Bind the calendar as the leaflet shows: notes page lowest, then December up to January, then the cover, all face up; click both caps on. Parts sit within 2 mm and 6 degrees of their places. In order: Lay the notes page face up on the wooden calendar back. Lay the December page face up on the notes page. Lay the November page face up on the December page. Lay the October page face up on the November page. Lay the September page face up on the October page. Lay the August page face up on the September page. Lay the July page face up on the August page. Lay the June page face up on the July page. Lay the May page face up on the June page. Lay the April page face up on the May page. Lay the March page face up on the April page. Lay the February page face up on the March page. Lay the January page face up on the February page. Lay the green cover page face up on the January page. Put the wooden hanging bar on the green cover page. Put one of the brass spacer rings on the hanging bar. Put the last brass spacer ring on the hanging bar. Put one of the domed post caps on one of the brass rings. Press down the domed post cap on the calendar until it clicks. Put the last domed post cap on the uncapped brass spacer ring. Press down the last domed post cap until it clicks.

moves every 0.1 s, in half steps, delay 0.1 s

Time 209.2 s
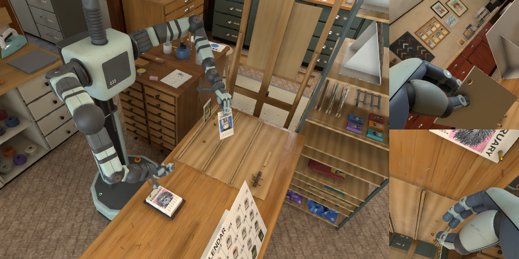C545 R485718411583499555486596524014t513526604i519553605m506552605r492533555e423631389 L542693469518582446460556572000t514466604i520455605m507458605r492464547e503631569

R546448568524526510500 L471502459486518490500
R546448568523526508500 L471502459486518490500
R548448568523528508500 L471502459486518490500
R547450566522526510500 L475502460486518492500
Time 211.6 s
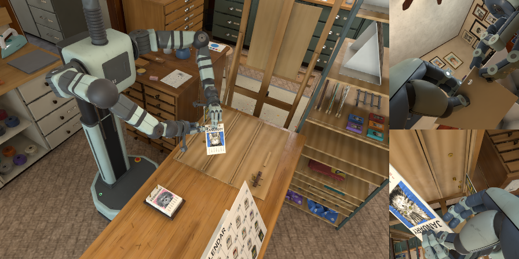C545 R518693443596510527474569567014t513526604i519553605m506552605r492533555e432618402 L529695447509565424492576564000t514466604i521455605m507458605r492464547e510642550

hold
R498498501
hold
Rt500502500i501499500m500498500
Rt500505500i501495500m500495500
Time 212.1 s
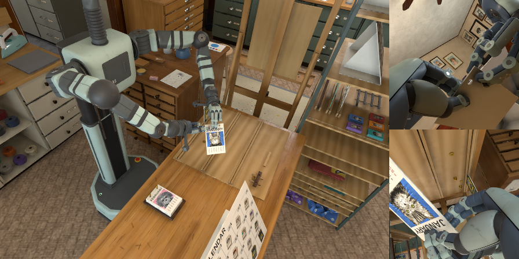C545 R520693443596510527474570567014t513526604i519553605m506552605r492533555e433619402 L529695447509564424492576564000t514466604i521455605m507458605r492464547e510642550

Rm500495500
Rt500505500i500495500m500494500
Rt500504500i499495500m500494500
Rt500504500i499495500m500498500 Lt500485494i498506497m497508496
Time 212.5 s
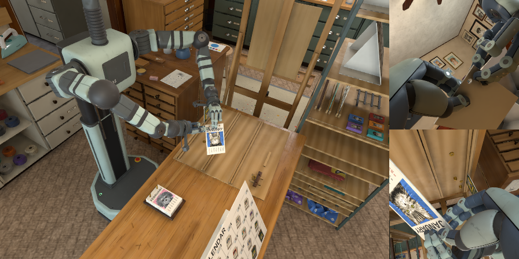C545 R520693443596510527474570567003t513531605i520547606m506547606r492533555e433619402 L529695447509564424492576564000t515466604i521455605m507458605r492464547e510642550

Rt500505500i500495500m500501499
Rt500504499i500498499m499496498
Rt501511495i498494497m499492496r500501498 Lt500485494m501505497
Rt502517492i497491495m499489495r500500497
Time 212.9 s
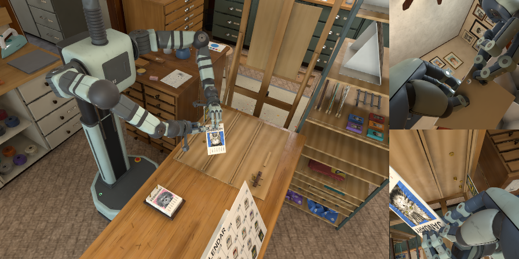C545 R519693443596510527474570567000t513533605i520544606m505545605r492533555e433619402 L529695447509564424492576564000t514466604i520454605m503458605r492464547e510642550

Rt502520491
Rt502521491i498491495m499491496r500500498 Lt499486494i498508497m499507496
Rr500500498
R497498497m499490496r500500498
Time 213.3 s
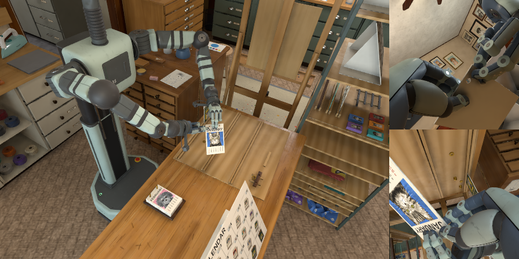C545 R520693443596510527474570567000t513534604i520544605m505543605r492534552e433619402 L529695447509564424492576564000t514465604i520454605m506457605r492464547e510642550

Rr500500498
hold
Ri498489496r500500498
hold
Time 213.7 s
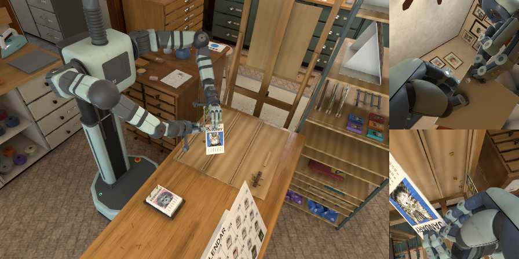C545 R520693443596510527474570567000t513534604i520544605m504543606r492534550e433619402 L529695447509564424492576564000t514465604i520453605m505457606r492464547e510642550

R496498499
Rr500498500
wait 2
Ri497491496 Lt498487495i498509496
hold
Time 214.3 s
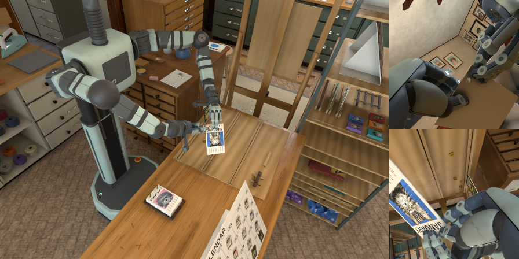C545 R519693443596510527474570567000t513534604i521543606m504543606r492532549e433619402 L529695447509564424492576564000t514465604i520453605m505457605r492464547e510642550

hold
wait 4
R495500497 L496500499t499493497i500505498m500504498
R491502494e495510488 L493502496t500499500i500501500m500501500
R490504491e490514483 L491504494t500501500i500499500m500499500
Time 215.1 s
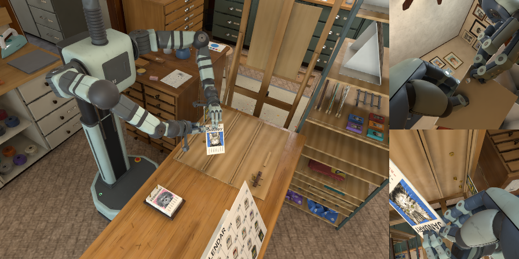C545 R519693443596510527474570567000t513534604i521543605m504543606r492532549e433619402 L529695447509564424492576564000t514465604i520453605m505457605r492464547e510642550

R488504489e490514483 L490504491
R488504491 L490504491t499501499i499499499m500499499
R488504489 L489500495t499501500
R488512484 L491492510t499505500i500496500m500495500
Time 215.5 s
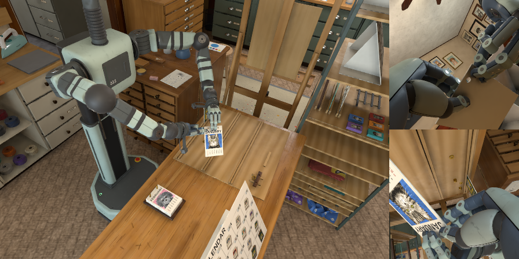C545 R518694441596510527474570567000t513534604i521543605m504543606r492532549e431621398 L528696445509564424492576564001t514467604i520451605m506455606r492464547e510643548

R483518477499498498500 L493484527501498502500t499509500i500491500m500489499r500501504
R468530456491490494500 L494484546504492507500t499511500i500488500m499486499
R452540440485482488500 L494488561510486511500t500512500i500489500m500488500r500501505
R440544429479476484500 L494492569513482514500t500509500r500501505
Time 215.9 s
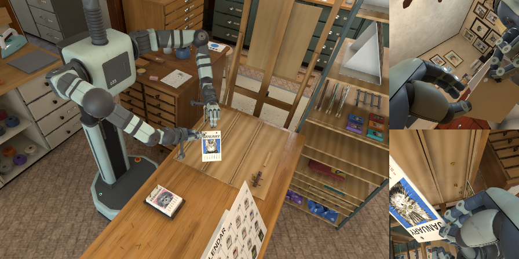C545 R514698436595509530473572564000t513534604i521543605m504543606r492532549e429624395 L527695451510566425489575565018t513474604i519443605m505445605r492465550e509640554

R438544430480474482500 L494498569512480516500i501498500e473486573
R438544430480476482500 L497502567514480518500i501501500m500499500
R440544429478476482500 L498502570514478518500
R442542429478476482500 L499500568514478516500i500501500r500500501
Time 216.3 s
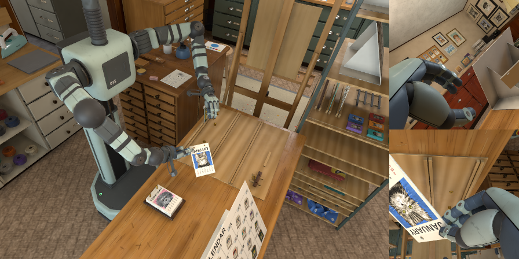C545 R502708421589503545473584548000t513534604i521543605m504543606r492532549e423629389 L526694466512574433471567569033t513483604i520437605m506438605r492466555e503637570

R440544429478476482500 L496502569514480516500
R440542430479476484500 L497502567514480518500
R440544429479474484500 L498502570514480518500
R442542431478476482500 L498506570514480516500
